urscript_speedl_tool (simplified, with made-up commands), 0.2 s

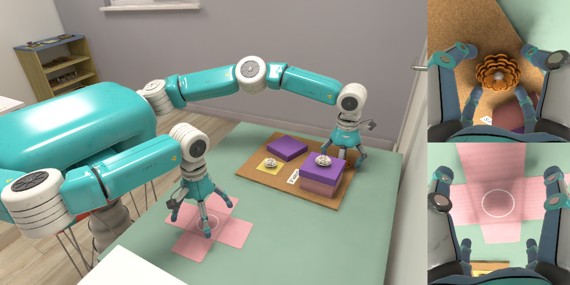R -82 531 530, 1 100 4, -21 -4 98, 126, tips 0 -73 123, 73 0 124, 0 73 123, -72 0 123. L 345 562 730, 0 100 1, 88 0 -48, 74, tips 0 44 123, 43 0 123, 0 -43 123, -43 0 123. Base. Camera 589, -5 53 85, 100 10 0

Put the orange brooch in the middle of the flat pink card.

right: speedl(in_tool([0.000, 0.000, 0.000, 0.00, 0.00, 0.00]), a=5)
right: rq_move(0)
right: set_thumb([0.000, 0.000, 0.000])
right: set_index([0.000, 0.000, 0.000])
right: set_middle([0.000, 0.000, 0.000])
right: set_ring([0.000, 0.000, 0.000])
left: speedl(in_tool([-0.001, 0.000, -0.002, 0.00, 0.00, 0.00]), a=5)
left: rq_move(108)
left: set_thumb([0.000, -0.010, 0.000])
left: set_index([-0.011, 0.000, 0.000])
left: set_middle([0.000, 0.011, 0.000])
left: set_ring([0.011, 0.000, 0.000])
set_base([0.000, 0.000, 0.00])
